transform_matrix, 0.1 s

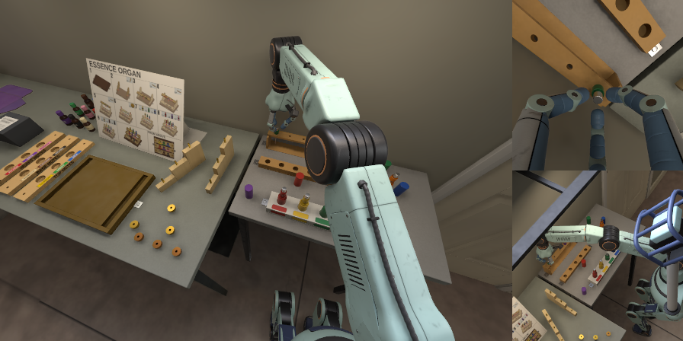R 617 236 111, 1 0 -100, -6 100 0, 25, tips 0 -20 147, 18 10 146, -18 10 147. Base. Camera 49 222 592, 58 10 -81, 16 -99 0
matrix: -0.998 -0.057 0.007 0.617 -0.057 0.998 -0.002 0.236 -0.007 -0.002 -1.000 0.111; gripper: 0.025; thumb: 0.000 -0.020 0.147; index: 0.018 0.010 0.146; middle: -0.018 0.010 0.147
base: 0.000 0.000 0.000

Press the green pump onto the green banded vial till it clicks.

matrix: -0.998 -0.057 0.008 0.617 -0.057 0.998 -0.001 0.236 -0.008 -0.001 -1.000 0.102; middle: -0.018 0.010 0.146
